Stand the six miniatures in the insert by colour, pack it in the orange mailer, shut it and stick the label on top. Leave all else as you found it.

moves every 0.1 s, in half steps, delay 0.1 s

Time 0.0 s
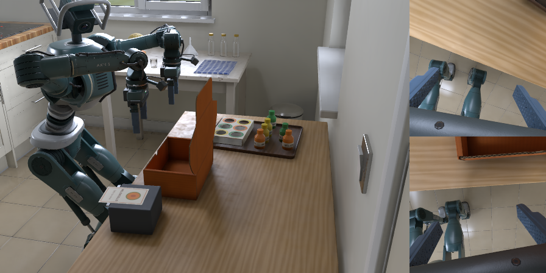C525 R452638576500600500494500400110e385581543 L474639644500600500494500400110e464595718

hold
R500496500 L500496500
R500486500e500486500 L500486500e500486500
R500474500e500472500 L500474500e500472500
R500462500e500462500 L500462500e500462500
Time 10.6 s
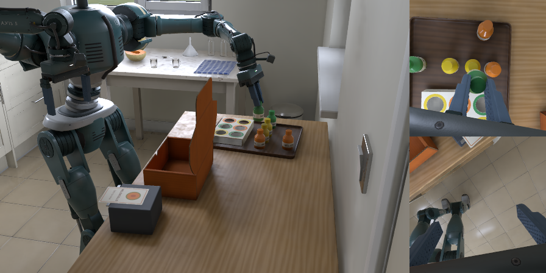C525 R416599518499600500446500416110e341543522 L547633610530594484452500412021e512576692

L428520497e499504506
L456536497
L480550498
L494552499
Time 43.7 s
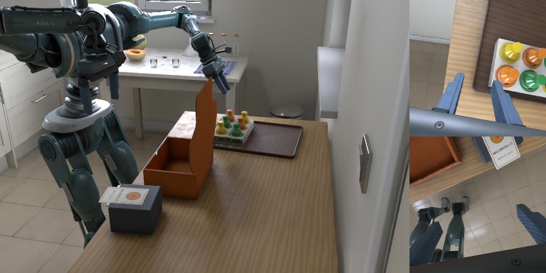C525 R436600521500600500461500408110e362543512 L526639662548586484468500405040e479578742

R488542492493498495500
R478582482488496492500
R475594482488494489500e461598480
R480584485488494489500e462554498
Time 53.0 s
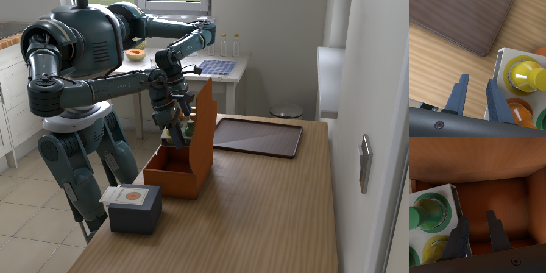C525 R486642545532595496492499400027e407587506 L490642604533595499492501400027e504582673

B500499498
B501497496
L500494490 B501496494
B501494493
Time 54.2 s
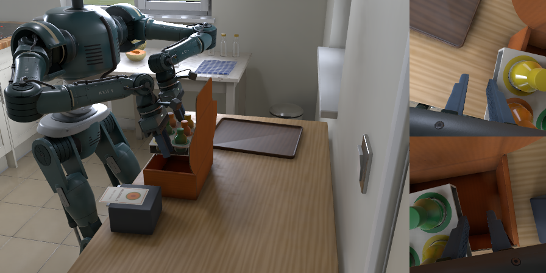C525 R477642530532595493484499401027e394587496 L486642588532595497484502401027e505582656

B502491487
R500494513 B502491488
B502492489
L498496491 B501493491
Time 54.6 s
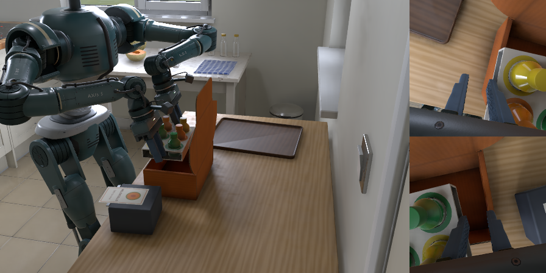C525 R472642523531595492480499402027e389587493 L484642581532595495481502402027e505582648

B501494493
B501496494
B501497496
hold
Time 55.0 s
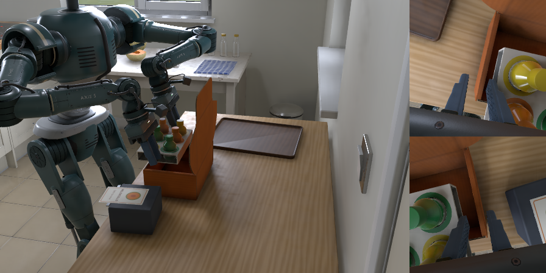C525 R470642519531595492478499402027e386587491 L482642577532595495479502402028e504582644

B500499499
B500499498
hold
hold
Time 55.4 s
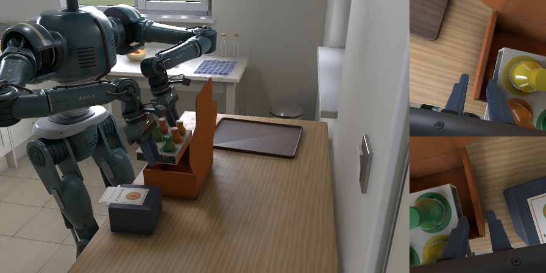C525 R469642519531595492478499402027e385587490 L482642576532595495479502402028e504582643

hold
hold
hold
R521496506 L517494486
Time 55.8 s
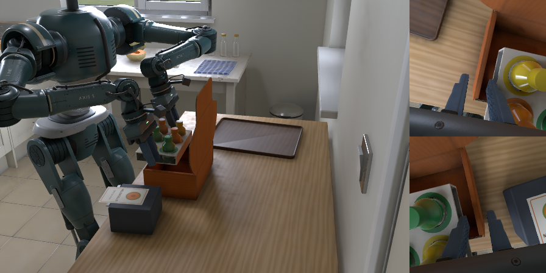C525 R469642519531595492478499402027e385587490 L482642576532595495479502402028e504582643

R541498503 L537496482496502501500
R552498501504500499500 L548498479
R550498501 L546498480
R537504504 L534502482494502499500
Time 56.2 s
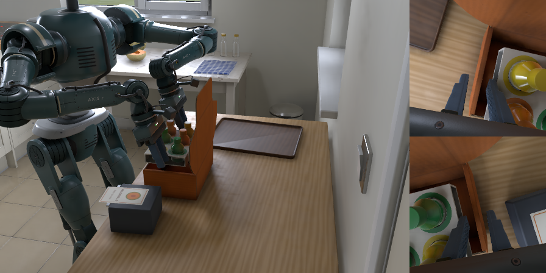C525 R478642517531595492477499403027e392588492 L491643574532595494478501402028e505582645

R524512507 L521510485
R513522510 L508522488
R506532511 L500532490
R503542513 L497540490
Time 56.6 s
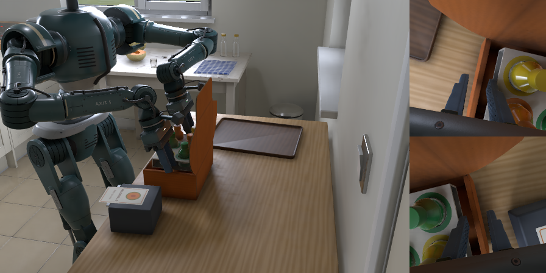C525 R481648516531595492477499403028e394591493 L494648573532595494478501402028e505585646

R502546512 L497544490e496518495
R503548513 L495548491
R503548513 L495548491
R503544513 L495542491
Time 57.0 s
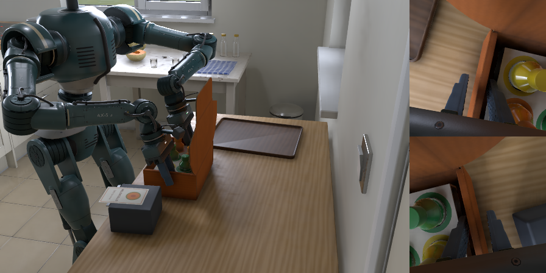C525 R481658516531595492477499403027e394595494 L494659573532595494478501402028e504590645

R503536513 L498532488
R503524513 L497522490
R503514513 L497512490
R503504513 L497502490496502501500
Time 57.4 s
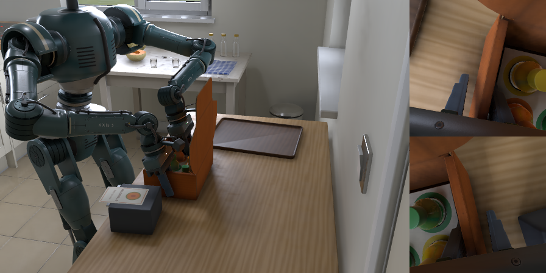C525 R481665516531595492477499403027e395598495 L494665573532594493478501402027e503593645

hold
hold
R502500506 L499502498
R500494500e496490495 L499496506
